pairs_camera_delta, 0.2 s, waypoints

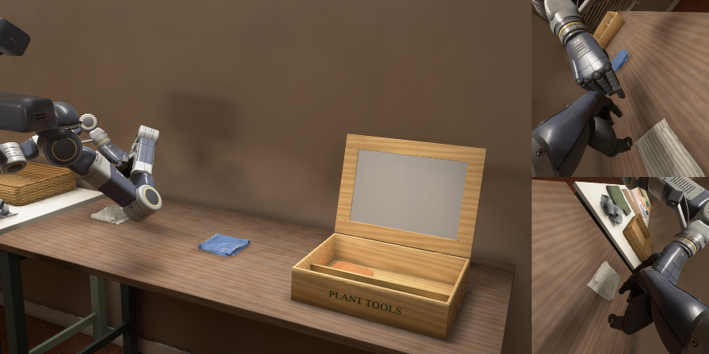R -492 26 2038, 11 84 53, -89 -16 43, 27, tips 15 18 124, 15 76 125, 7 43 74, -10 40 66, -21 39 59. L -560 8 2104, 7 91 42, -89 -13 44, 27, tips 15 -18 125, 15 -76 125, 6 -44 74, -10 -40 66, -21 -39 60. Base. Camera 1538, 2 -97 -25

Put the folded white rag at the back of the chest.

R: position x=-29 y=+12 z=+13 rotation rx=+1.3 ry=+0.3 rz=-1.4 grip=+1 thumb thumb_x=+0 thumb_y=+0 thumb_z=+0 index index_x=+0 index_y=+0 index_z=+0 middle middle_x=+0 middle_y=+0 middle_z=+0 ring ring_x=+0 ring_y=+0 ring_z=-1 little little_x=+0 little_y=+0 little_z=+0 | L: position x=-7 y=+6 z=+24 rotation rx=+0.7 ry=+0.1 rz=-0.4 grip=+1 thumb thumb_x=+0 thumb_y=+0 thumb_z=+0 index index_x=+0 index_y=+1 index_z=+0 middle middle_x=+0 middle_y=+0 middle_z=+0 ring ring_x=+0 ring_y=+0 ring_z=+0 little little_x=+0 little_y=+0 little_z=+0 | base forward=+0 left=+0 turn_left=+0.0
